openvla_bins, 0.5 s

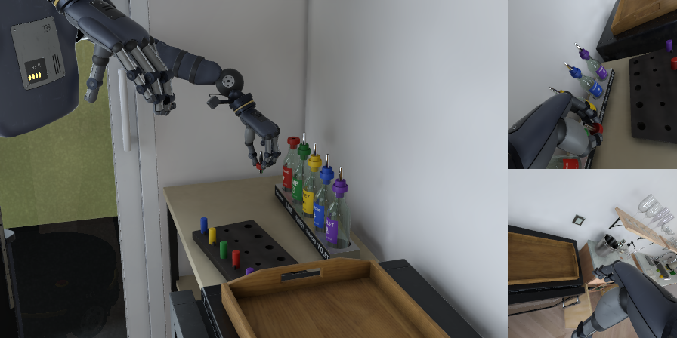R -168 -95 943, 0 93 36, 93 13 -33, 96, tips 15 -12 123, 21 106 124, 4 106 125, -13 107 122, -28 104 102. L 19 -17 1818, 0 93 36, -84 -19 50, 15, tips 15 -31 124, 24 -59 126, 6 -61 125, -10 -43 56, -22 -42 51. Base. Camera 819, 0 -93 -36

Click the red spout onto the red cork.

128 128 128 128 128 128 255 128 128 128 128 128 128 128 128 128 128 128 128 128 128 128 173 67 185 128 84 112 1 126 134 131 129 126 129 128 126 130 128 128 128 128 128 128 128 128 128
